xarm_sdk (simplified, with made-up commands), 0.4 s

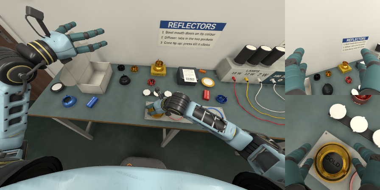R 422 -48 840, 42 28 -86, 55 -83 0, 87, tips 19 -52 131, 19 52 131, -19 52 131, -19 -52 131. L 493 220 1187, 89 -44 -7, -44 -90 4, 112, tips 19 66 131, 19 -66 131, -19 -66 131, -19 66 131. Base. Camera 125 6 1362, 58 4 -82, 7 -100 0
right.set_servo_cartesian([422.5, -48.1, 839.8, -180.0, -30.6, 33.6])
right.set_gripper_position(664)
right.move_thumb(18.6, -51.7, 131.3)
right.move_index(18.6, 51.9, 131.3)
right.move_middle(-18.6, 51.7, 131.2)
right.move_ring(-18.6, -51.7, 131.3)
left.set_servo_cartesian([492.9, 220.1, 1187.0, 148.9, -85.2, 4.8])
left.set_gripper_position(850)
left.move_thumb(18.6, 66.1, 131.0)
left.move_index(18.6, -66.2, 131.0)
left.move_middle(-18.6, -66.2, 131.0)
left.move_ring(-18.6, 66.2, 131.0)
base.move(0.0, 0.0, 0.0)

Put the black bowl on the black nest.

right.set_servo_cartesian([428.0, -56.6, 875.2, -179.8, -31.1, 32.4])
right.set_gripper_position(666)
right.move_thumb(18.6, -52.2, 131.2)
right.move_index(18.6, 52.3, 131.2)
right.move_middle(-18.6, 51.8, 131.5)
right.move_ring(-18.6, -51.5, 131.6)
left.set_servo_cartesian([493.0, 220.1, 1187.0, 149.2, -85.3, 4.5])
